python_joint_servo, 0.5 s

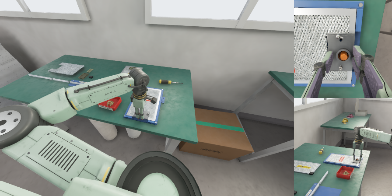R joints -89 102 83 131 -104 -87 -133, 555 130 41, -1 0 -100, -100 0 1, 41. Torso joints 560. Base. Head 13 47. Camera 234 18 529, 67 16 -73, 23 -97 0
arm.servo_j([-1.545, 1.784, 1.455, 2.291, -1.810, -1.520, -2.322])
arm.gripper.move(0.041)
torso.move(0.560)
base.move(0.000, 0.000, 0.000)
head.move(0.231, 0.818)

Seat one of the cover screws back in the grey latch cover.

arm.servo_j([-1.540, 1.799, 1.391, 2.272, -1.864, -1.563, -2.230])
arm.gripper.move(0.015)
